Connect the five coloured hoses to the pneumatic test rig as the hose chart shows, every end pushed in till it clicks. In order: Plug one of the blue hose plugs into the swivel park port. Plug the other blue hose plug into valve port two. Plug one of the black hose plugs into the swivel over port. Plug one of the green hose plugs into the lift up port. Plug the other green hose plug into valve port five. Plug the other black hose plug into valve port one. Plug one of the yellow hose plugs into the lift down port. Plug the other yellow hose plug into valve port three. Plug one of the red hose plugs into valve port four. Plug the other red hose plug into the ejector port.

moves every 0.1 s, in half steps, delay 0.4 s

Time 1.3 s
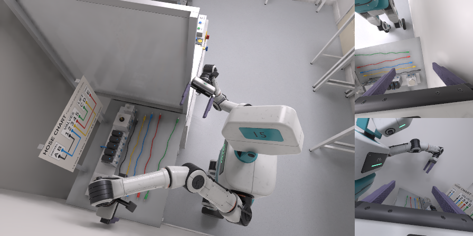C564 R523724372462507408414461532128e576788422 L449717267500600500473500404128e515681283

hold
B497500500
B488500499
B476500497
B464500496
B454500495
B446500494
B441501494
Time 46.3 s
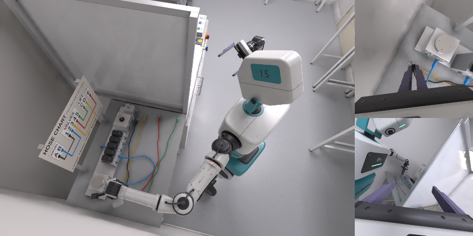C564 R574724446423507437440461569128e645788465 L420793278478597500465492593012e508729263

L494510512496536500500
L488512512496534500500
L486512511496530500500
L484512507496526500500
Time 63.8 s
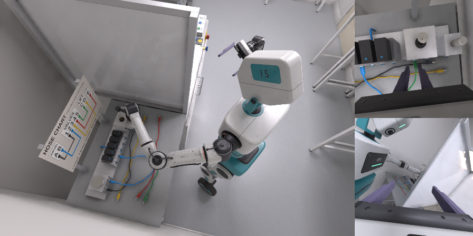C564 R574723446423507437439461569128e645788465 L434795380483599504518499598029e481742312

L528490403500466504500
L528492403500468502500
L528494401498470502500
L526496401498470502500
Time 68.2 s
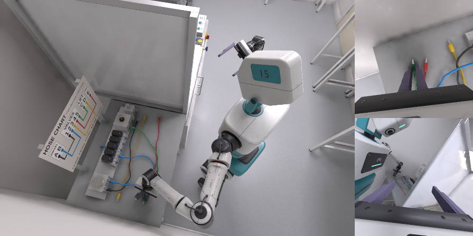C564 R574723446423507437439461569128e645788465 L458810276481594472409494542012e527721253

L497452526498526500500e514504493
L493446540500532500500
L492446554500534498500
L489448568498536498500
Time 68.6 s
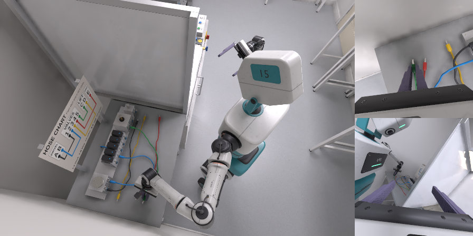C564 R574723446423507437439461569128e645788465 L458806277481594472411495545012e528721253

L487452579498536498500
L485460587500536498500
L481468591500536498500
L480476597500538498500
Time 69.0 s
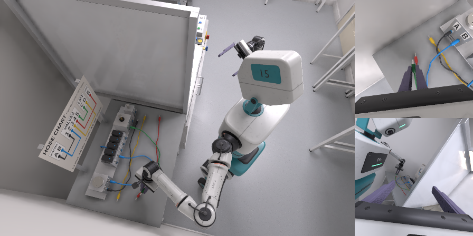C564 R574723446423507437440461569128e645788465 L456794287475594477425496566012e529721252

L478484601500538500500
L476492603498536500500
L474500603498536500500
L472510601500536500500
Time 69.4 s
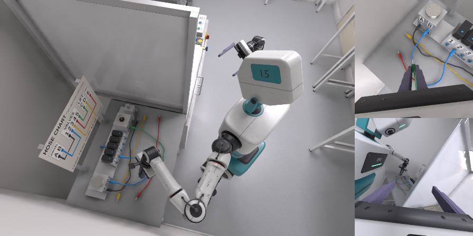C564 R574723446423507437440461569128e645788465 L453785307471594484446498584012e519724256

L472518597500536502500
L471526593500536502500
L471532587500536500500
L469534577500538500500
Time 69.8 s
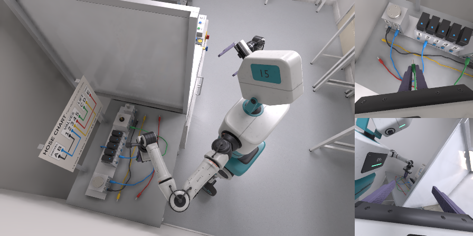C564 R574723446423507437440461569128e645788465 L448784330468594491472499596012e504730267

L467536569500536502500e475512537
L468536553500532502500e483508529
L469530539500526502500
L475526525500514502500
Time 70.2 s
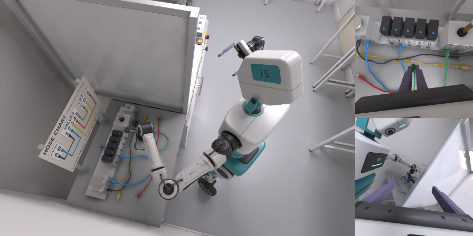C564 R574723446423507437440461569128e645788465 L441790350467594500500500600012e493737280

L478518513
L488508506502500500500
L496502502
hold
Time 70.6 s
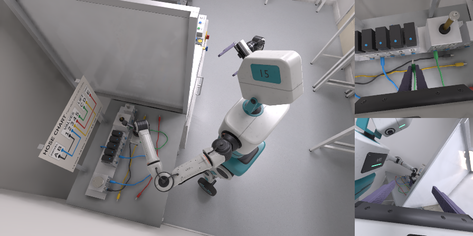C564 R574723446423507437440461569128e645788465 L435798361467594506522501598012e488740288

hold
L498500498
L494500498
L490500500
L488498502
L488498502
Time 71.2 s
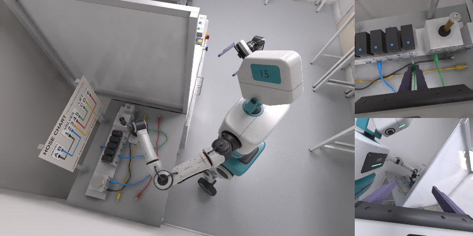C564 R574723446423507437440461569128e645788465 L433800362467594507523500597012e487741290

L490500502
L490500502
L488500500
L486500503
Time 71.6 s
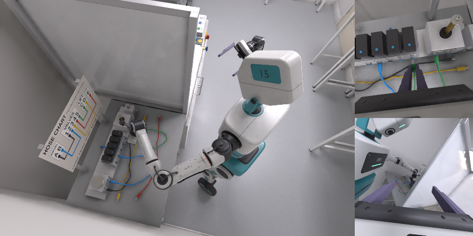C564 R574723446423507437439461569128e645788465 L431800362467594507522500597012e487741291

L484500503
L486500503
L484500503
L480500503
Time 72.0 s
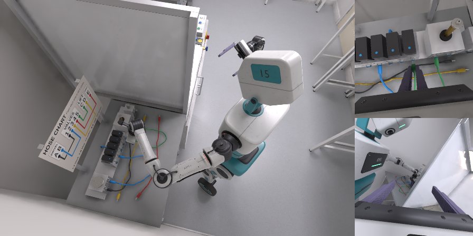C564 R574723446423507437440461569128e645788465 L429800363468594507523500597012e486741292

L476500503
L478500503
hold
hold
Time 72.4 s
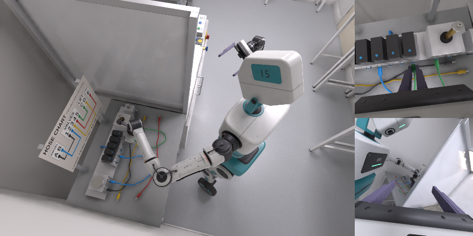C564 R575723446423507437440461569128e645788465 L428800363469595507523500597012e486742294

L490500500
L496500500
L500500498
L504500498
